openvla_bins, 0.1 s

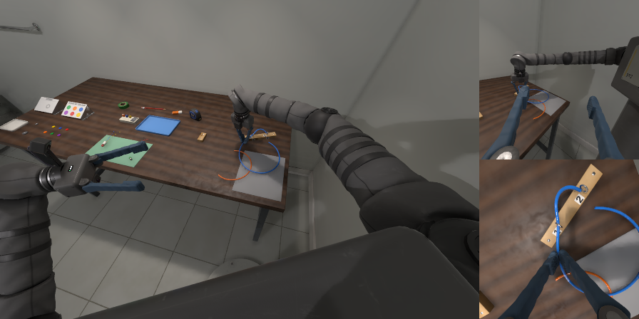R 26 -101 835, 10 58 81, 81 42 -40, 1. L -264 12 425, 96 -18 23, 28 74 -61, 124. Camera 1421, 0 -63 -78

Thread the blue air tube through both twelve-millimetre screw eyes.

132 124 131 128 133 139 0 128 128 128 128 128 128 255
